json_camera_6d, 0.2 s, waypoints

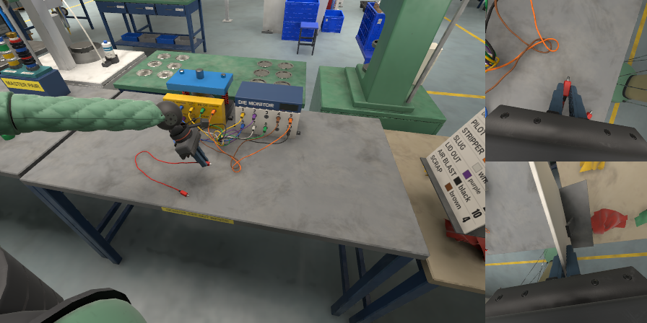R 688 -102 508, -20 66 72, 96 29 0, 4. L -139 0 820, 43 67 61, -7 69 -72, 12. Base. Head 19 45. Camera 668, 0 -71 -71
{"right": {"position": [0.688, -0.102, 0.508], "rotation": [0.206, -0.691, 0.693, 0.958, 0.285, -0.001], "gripper": 0.004}, "left": {"position": [-0.139, 0.000, 0.820], "rotation": [0.901, -0.261, -0.347, -0.075, 0.695, -0.715], "gripper": 0.012}, "base": [0.000, 0.000, 0.000], "head": [0.340, 0.777]}

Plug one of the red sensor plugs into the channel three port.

{"right": {"position": [0.690, -0.103, 0.506], "rotation": [0.206, -0.689, 0.695, 0.959, 0.284, -0.002], "gripper": 0.000}, "left": {"position": [-0.049, -0.078, 0.841], "rotation": [0.815, -0.579, 0.003, 0.450, 0.630, -0.632], "gripper": 0.000}, "base": [0.000, 0.000, 0.001], "head": [0.339, 0.777]}
